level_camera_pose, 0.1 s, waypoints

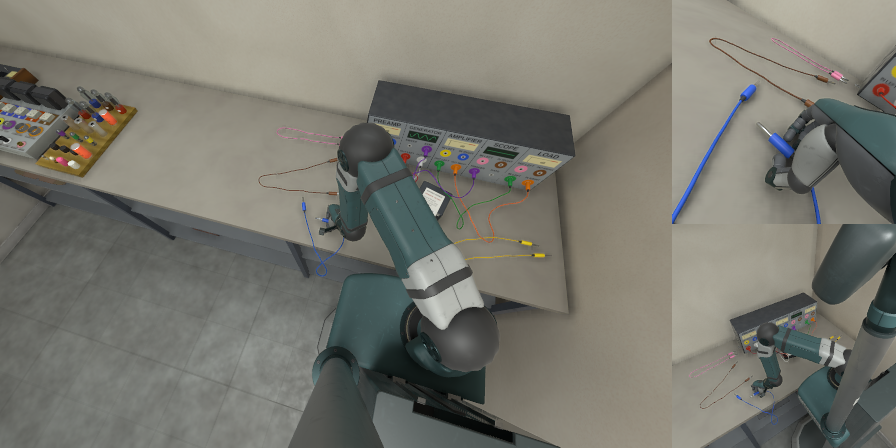R -33 909 418, -34 94 -1, -3 0 100, 12, tips 17 28 107, 17 66 108, 7 44 75. Base. Camera 1756, 0 91 41, 100 0 0
R492727355466594499497500600012t500500500i500500500m500500500 B500500500

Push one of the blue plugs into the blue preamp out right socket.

R492727355466594499497500600013
